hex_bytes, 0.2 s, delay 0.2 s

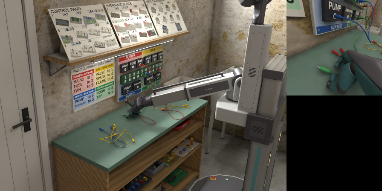R -91 1031 2155, -49 86 12, 29 3 96, 5, tips 17 29 104, 19 62 103, 6 36 87, -8 31 78, -18 32 70. Base. Camera 1027, 1 37 93, 100 -2 0

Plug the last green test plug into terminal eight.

800800800800800800FFF7F88138098037E2807800800800800800800800800800800800800
